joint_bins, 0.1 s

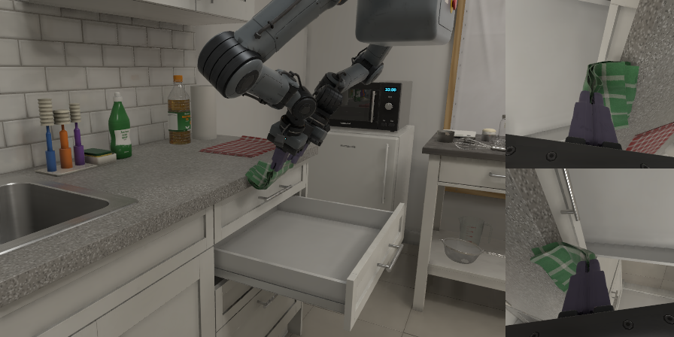R joints 40 40 -93 122 -26 -61 28, 309 -36 946, 39 30 -87, -91 -2 -42, 3. L joints 39 43 -90 125 -35 -66 37, 307 73 946, 41 -19 -89, 91 2 42, 3. Torso joints 592. Base. Camera -233 1101 1220, 50 -83 -24, -85 -52 1

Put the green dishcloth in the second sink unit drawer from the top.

128 127 121 117 142 138 118 0 130 121 118 115 144 134 121 1 128 128 128 128
